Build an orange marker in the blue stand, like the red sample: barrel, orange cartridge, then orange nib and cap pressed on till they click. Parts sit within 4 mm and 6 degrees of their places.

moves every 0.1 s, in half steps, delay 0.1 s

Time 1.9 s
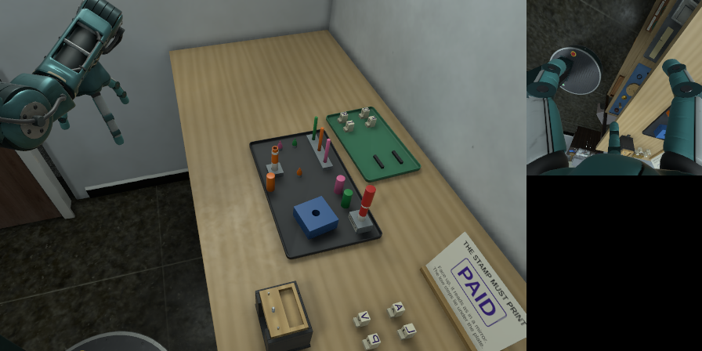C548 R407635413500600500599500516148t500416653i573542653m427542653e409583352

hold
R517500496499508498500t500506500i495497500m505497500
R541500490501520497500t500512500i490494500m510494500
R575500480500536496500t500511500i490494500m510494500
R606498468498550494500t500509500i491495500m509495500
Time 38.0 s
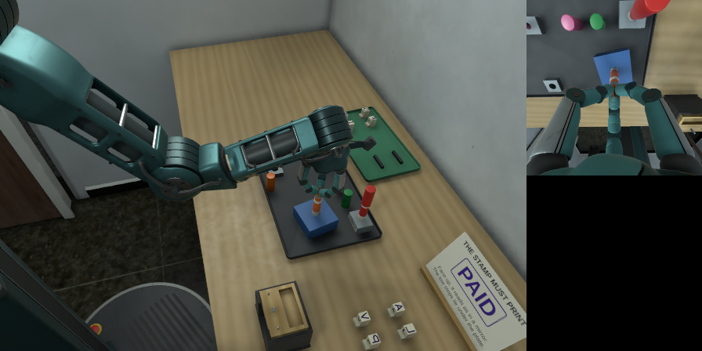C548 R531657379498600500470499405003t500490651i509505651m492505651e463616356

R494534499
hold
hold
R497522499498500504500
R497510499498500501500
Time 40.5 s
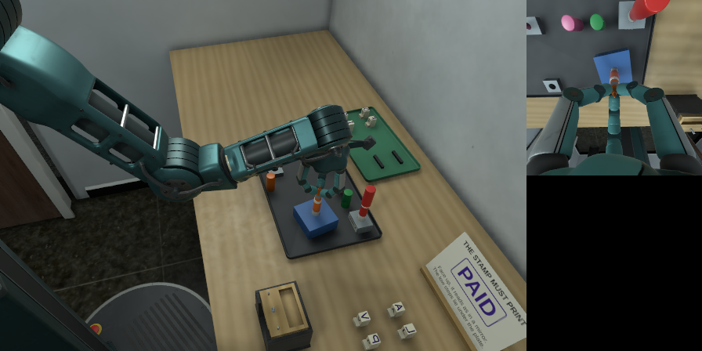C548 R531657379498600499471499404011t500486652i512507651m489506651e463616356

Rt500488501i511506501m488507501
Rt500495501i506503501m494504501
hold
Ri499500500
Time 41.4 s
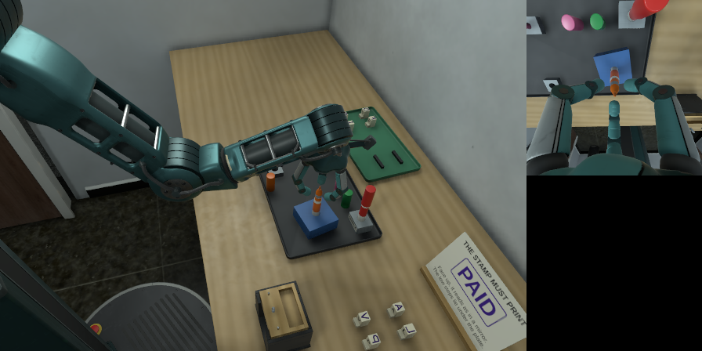C548 R530655379498600499470499404036t500474653i522513652m477513653e463616356

R481436522
R463460538500504500500
R446512553500510500500
R435558562500514500500
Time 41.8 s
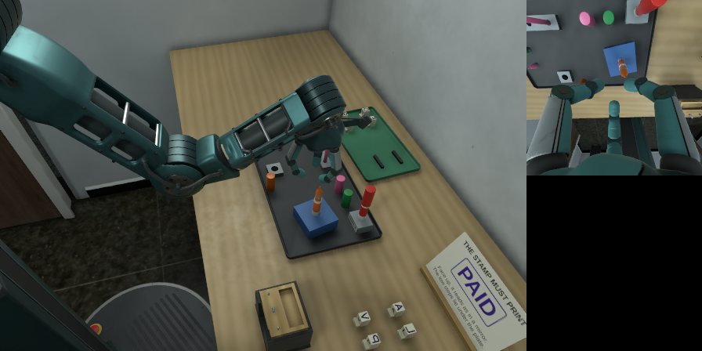C548 R524648386499600500467499405036t500474653i522513652m477513653e460618359

R435574562500520500500
R438574559502522499500
R439572558501522497500
R446558553501516497500
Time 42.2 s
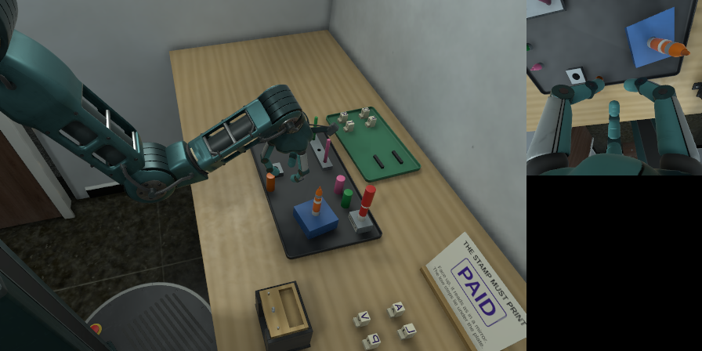C548 R511663398499600500454499411036t500474653i522513652m477513653e444625361

R455538545502510499500
R469518529500506500500
R485506514
hold
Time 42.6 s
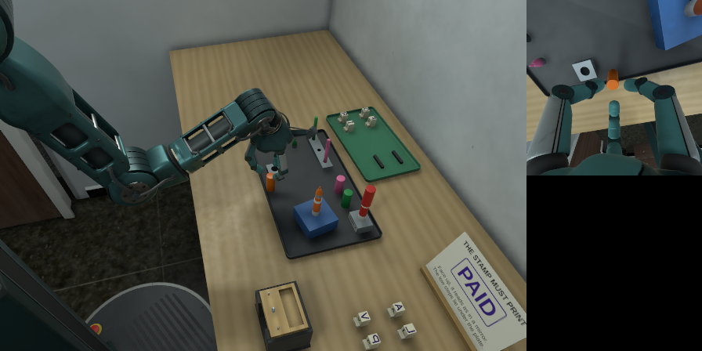C548 R504668405500600499449499414036t500474653i522513652m477513653e437627362

R502500499
hold
hold
R500518500502502499500
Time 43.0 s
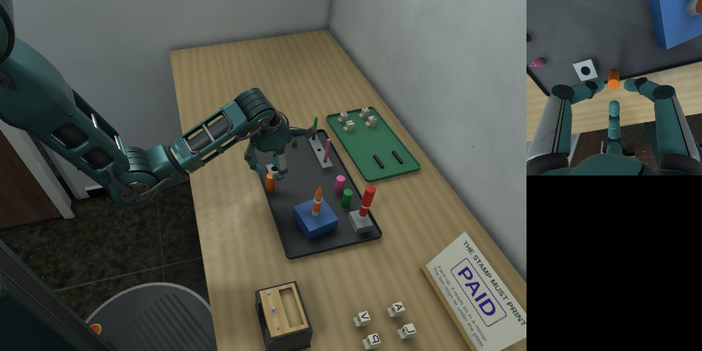C548 R504669405500600500449499414036t500474653i522513652m477513653e438627362

R503536501
R502544499
R500540500
R500524500
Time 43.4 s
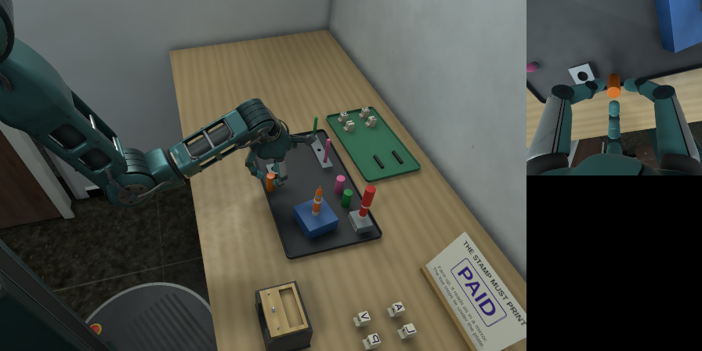C548 R504676405500600500448500414036t500474653i522513652m477513653e436628361

R500508500
R500500500
hold
Rt500504500i498499500m503498500
Rt500506500i496498500m505497500
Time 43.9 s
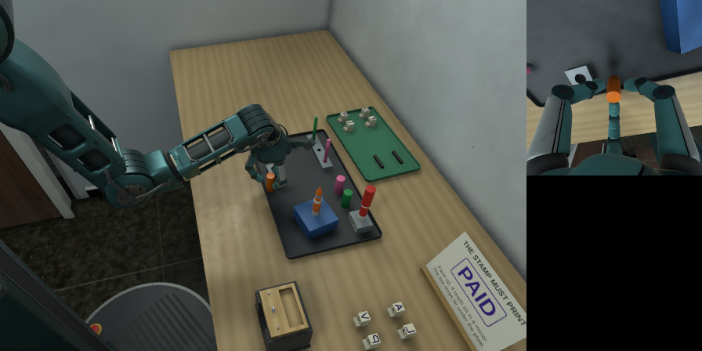C548 R504677405500600500448500414035t500475653i522513652m478513653e436628361

Rt500506500
Rt500506500i496498500m505497500
Rt500506500i496498500m505497500
Rt500506500i496498500m505497500
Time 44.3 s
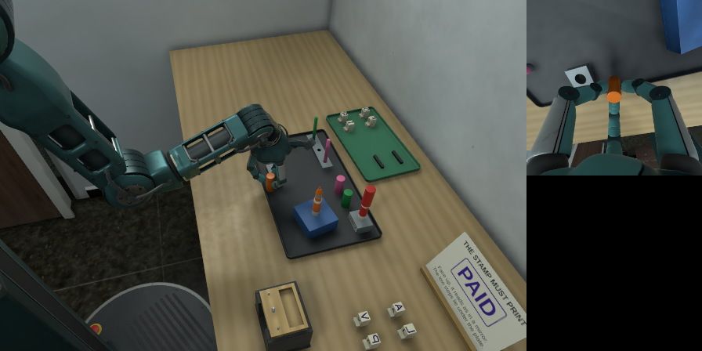C548 R504677405500600500448500414022t500482653i518510652m483510653e436628361

Rt500506500i496498500m505497500
Rt500507496i492495496m509495495
Rt500519488i476486484m524486483
Rt500530479i464479470m536479468
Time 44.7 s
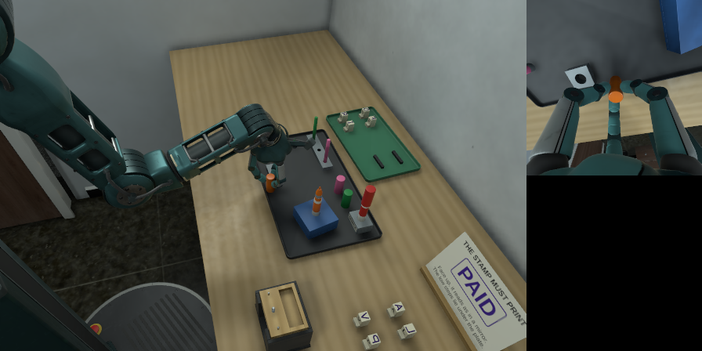C548 R504677405500600500448500414017t500486652i516509652m486508653e436628361

R502496499t500532478i462478466m538478465
R507480493
R516458485t500530479
R529436472500502500500m538478465
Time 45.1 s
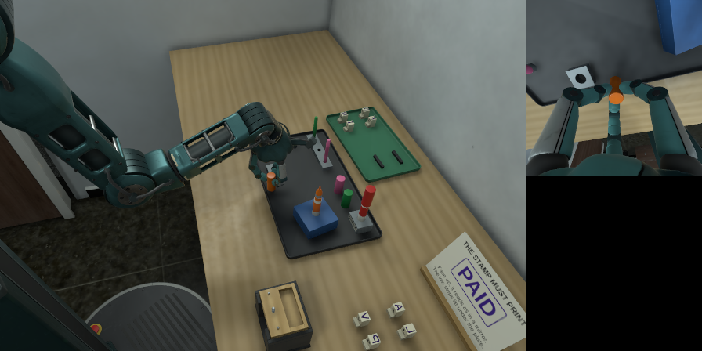C548 R506673404500600500448501414015t500487651i515509651m486508652e437628361

R541422460500504500500
R548416453500506500500
R550416449500506500500
R552420448498506501500
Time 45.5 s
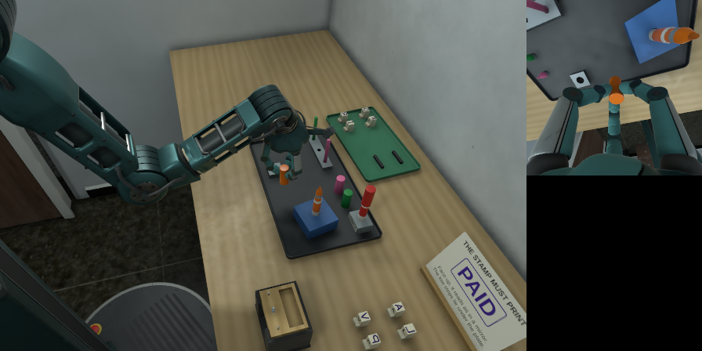C548 R515657394501600501445501416015t500487651i515509651m486508652e447624361

R554422447498506501500
R556430446498506501500
R556442446500504500500
R546470454500504500500
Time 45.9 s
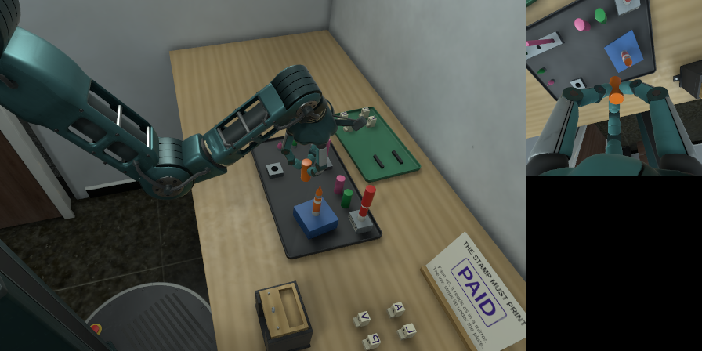C548 R526642383500600500442501418015t500487651i515509651m486508652e460618359

R533496467
R515506483
R504504495
Rt500529480i462479467m539479465
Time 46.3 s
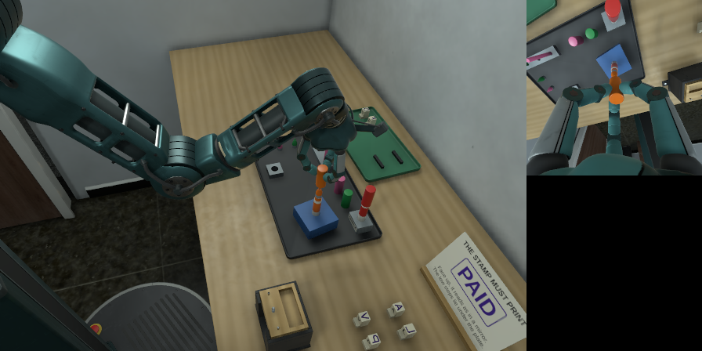C548 R531642378500600500441500419015t500487651i515509651m486508652e463616357

Ri462480467m539479464
R501500502i462480467m539479464
R504502502498500504500i462480467m539479464
R503504505495500508500i462480467m539479464
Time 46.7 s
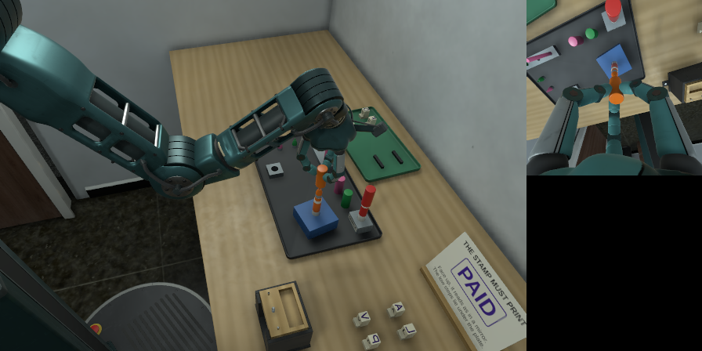C548 R531642379499600500441499419015t500487651i515509651m486508652e463616357

R503506505i462480467m539479465
R502508503t500528481i462480467m539479465
R500514500i462480467m539479464
R499520498i462480467m539479464
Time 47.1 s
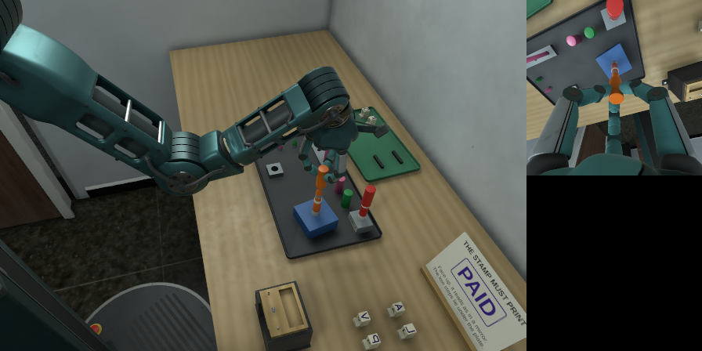C548 R531644379497600498441497419015t500487651i515509651m486508652e464615358

R499528498i462480467m539479464
R500532500i462480467m539479464
R501534502i462480467m540479464
R500532500i461480467m540479464
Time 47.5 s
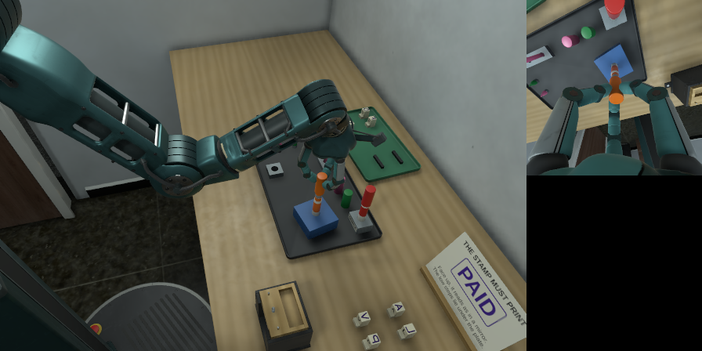C548 R531650379497600498441497419015t500487651i515509651m486508652e462616358

R500526500i461480467m540479464
R500522500i461480467m540479464
R498520501501500502500i461480467m540480464
R497522499499500503500i461481467m540480464
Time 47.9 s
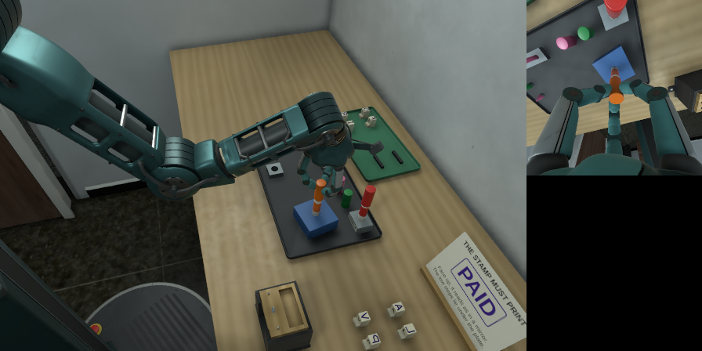C548 R531655379496600499441497419015t500487651i515509651m486508652e461617357

R496522498499500503500i461481467m540480465
R494528499499500506500i461481467m540480464
R494532499i462481468m540480465
R496534498t500529480m538478466
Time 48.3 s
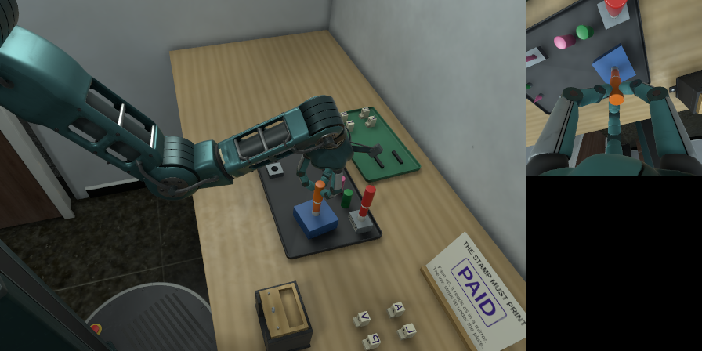C548 R531656379496600499441496419014t500488650i515509650m485508652e462617357

R496534498
R494534499
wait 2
R497522499499500503500
R499510498500500500500
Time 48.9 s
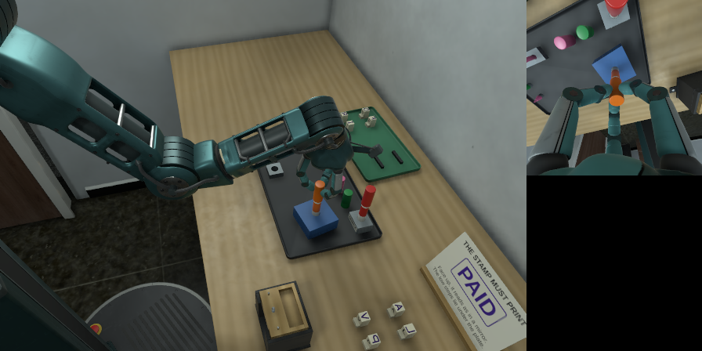C548 R531656379496600499441497419014t500488650i515508650m485509651e461617357

R500500500
R500492500
R500490500
hold
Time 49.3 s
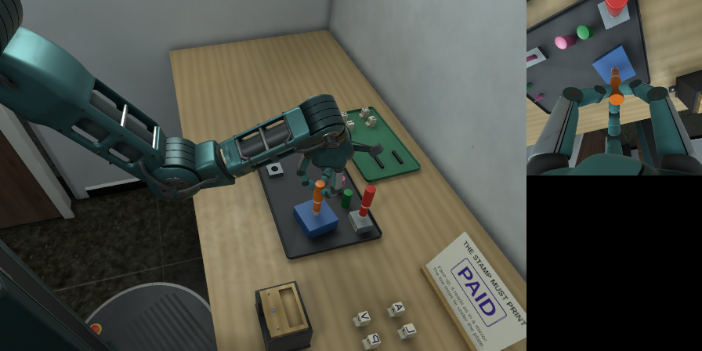C548 R531655379496600499441496419014t500488650i515509651m485509652e461617357

hold
R500498500499500498500
R500500500
hold
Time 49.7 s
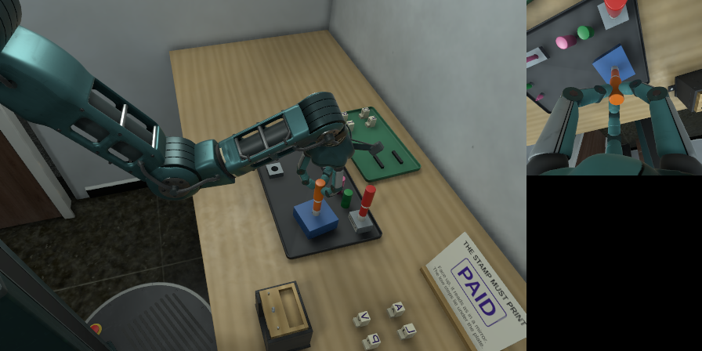C548 R531654379496600498441496419014t500488650i515509651m485509652e461617357

R500502500
R500508500
R500514500
R500512500
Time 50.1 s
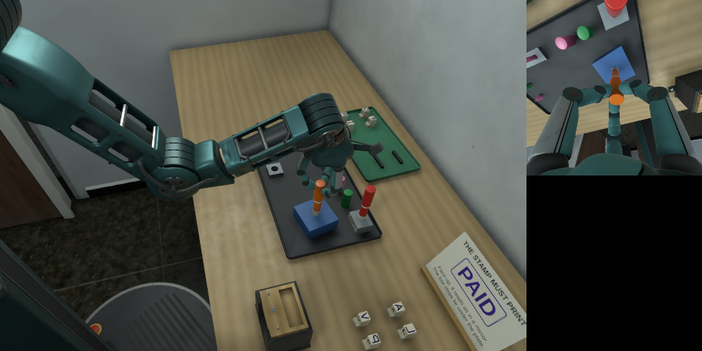C548 R531656379497600498441497419014t500488650i515509651m485509652e461617357

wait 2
Rt500515491i479488487m522487486
Rt500499500i499500500m501500500
Ri501500500m499500500
Rt500499500i501500500
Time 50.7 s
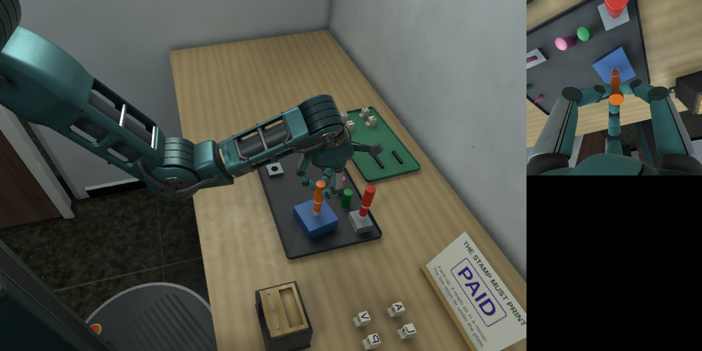C548 R532655379497600498441497419018t500486651i516509651m484509652e461617357

Rt500499500i501500500m499501500
Rt500498500i501501500m499501500
Rt500488501i508505501m493504500
Rt500487501i511506501m491505500
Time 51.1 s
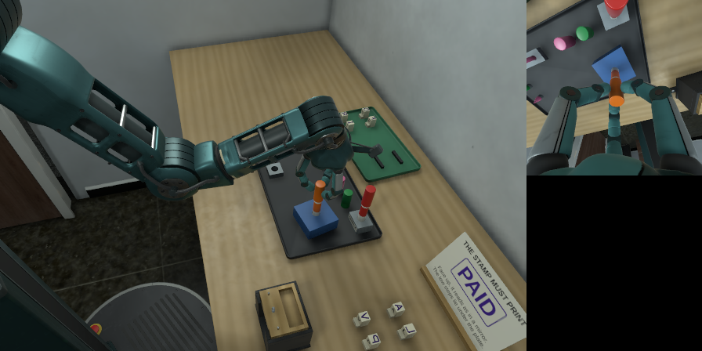C548 R531656379496600498441496419024t500482651i519511651m481511652e461618357

Rt500490501i507504501m494504500
Ri502501500
R500498500
R500494500
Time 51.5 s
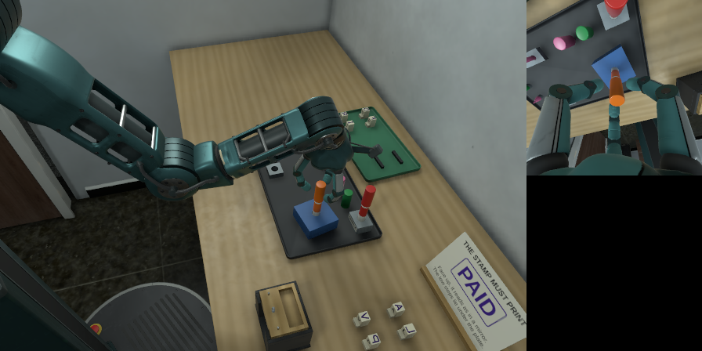C548 R531656379496600498441496419041t500473652i525515652m475514652e461618357

R497482499t500499500
R494466499
R492448498
R486432497
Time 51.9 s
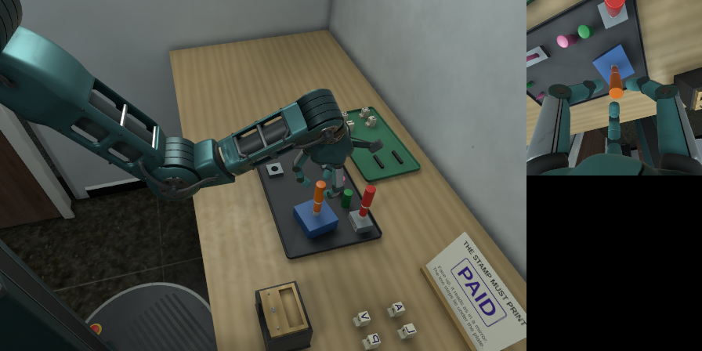C548 R530650379497600498441497419041t500472652i525514652m475514652e462617357

R474428493
R459436491
R460458490
R478480495
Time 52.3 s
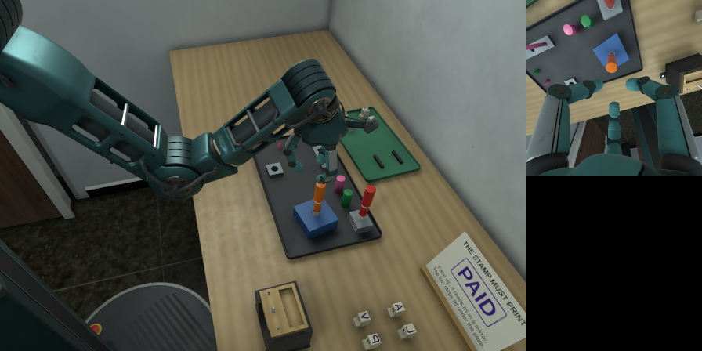C548 R523637377497600498441497419041t500472652i525514652m475514652e461617357

hold
hold
hold
R500500500
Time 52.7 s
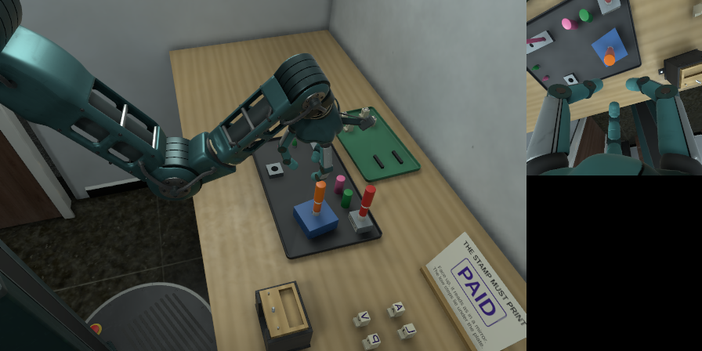C548 R523637377496600498441496419041t500472652i525514652m475514652e461617357

hold
hold
hold
hold
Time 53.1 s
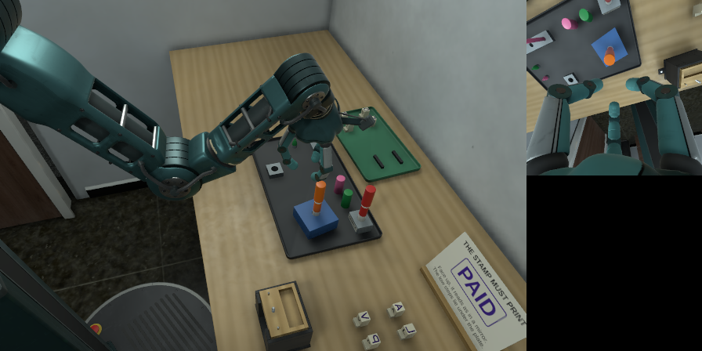C548 R523636377497600498441496419041t500472652i525514652m475514652e462617357

hold
hold
hold
hold
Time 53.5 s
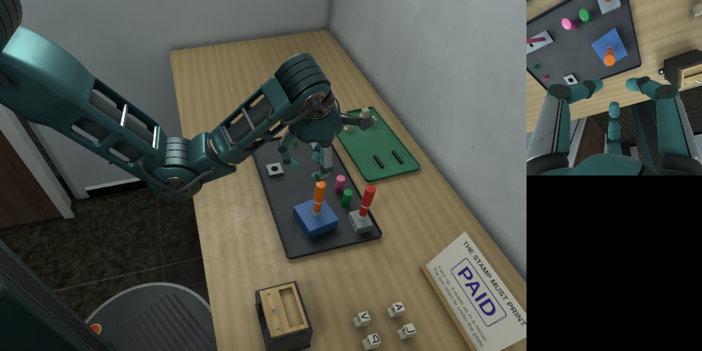C548 R523636377496600498441496419041t500472652i525514652m475514652e462617357

hold
hold
hold
hold
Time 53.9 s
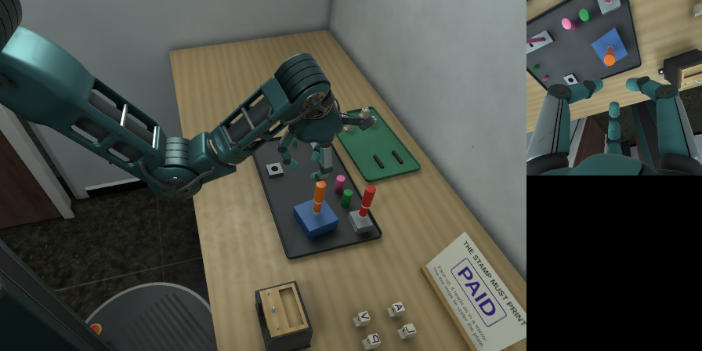C548 R523636377496600498441496419041t500472652i525514652m475514652e462617357

done
